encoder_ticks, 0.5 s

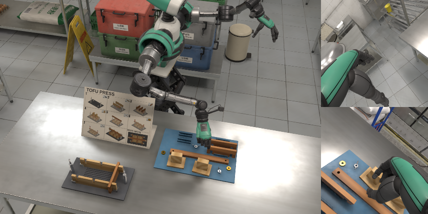R joints 53 88 -70 108 42 -69 108, 437 -507 936, 14 6 -99, 36 -93 0, 15, tips 15 26 124, 16 68 125, 7 44 75, -10 41 66, -21 39 60. L joints 91 21 -49 81 50 -105 42, 574 90 1275, 0 0 -100, -100 0 0, 96, tips 15 12 123, 21 -106 124, 4 -106 125, -13 -107 122, -28 -104 102. Torso joints 332. Base. Camera 612 -1699 2330, -25 68 -69, 93 36 1
2646,3046,1248,3279,2523,1269,3278,15,15,26,124,16,68,125,7,44,75,-10,41,66,-21,39,60,3084,2285,1487,2975,2614,857,2526,96,15,12,123,21,-106,124,4,-106,125,-13,-107,122,-28,-104,102,332,0,0,2048

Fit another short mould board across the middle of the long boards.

2652,2834,1264,3154,2441,1150,3449,15,15,26,124,15,68,125,7,44,75,-10,41,66,-21,39,59,3084,2285,1488,2976,2614,856,2527,96,15,12,123,21,-106,124,4,-106,125,-13,-107,122,-28,-104,102,332,0,0,2048
